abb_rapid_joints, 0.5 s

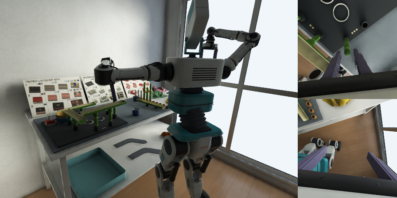R joints 6 133 26 107 -38 102 -149, 300 -323 1225, 0 0 -100, 0 -100 0, 128. L joints 101 102 -92 114 -78 97 98, 297 460 972, -1 -17 -98, 100 -9 0, 40. Torso joints 365. Base. Camera -771 600 1285, 90 -34 -28, -34 -94 3
T_ROB_R: MoveAbsJ [6.1,132.8,26.5,107.2,-38.2,101.6,-148.7], vmax, fine, tool0;
T_ROB_R: g_MoveTo 128.0;
T_ROB_L: MoveAbsJ [101.0,102.0,-92.0,114.1,-78.5,97.3,98.4], vmax, fine, tool0;
T_ROB_L: g_MoveTo 40.0;
Set_torso [365.0];
Set_base [0.0,0.0,0.0];

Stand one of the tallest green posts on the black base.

T_ROB_L: MoveAbsJ [102.5,89.7,-84.6,113.1,-74.6,104.4,104.9], vmax, fine, tool0;
